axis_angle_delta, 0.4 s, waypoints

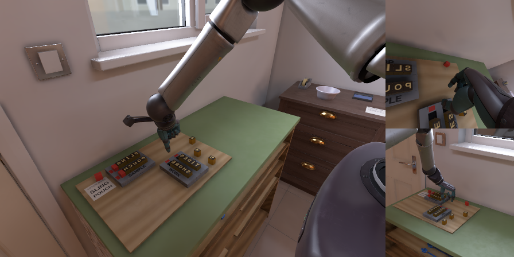R 640 -22 929, -5 -8 -100, 82 -58 1, 20, tips 16 22 124, 15 72 125, 6 43 74, -10 40 66, -22 39 59. Base. Camera 140 307 1361, 63 -57 -52, -68 -73 -2

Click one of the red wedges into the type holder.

position: 5.2 -2.4 0.0; rotation: -0.10 0.04 0.99 43.9; gripper: 2.0; thumb: 0.0 0.0 0.0; index: 0.0 -0.1 0.0; middle: 0.0 0.0 0.0; ring: 0.0 0.0 0.0; little: 0.0 0.0 0.0
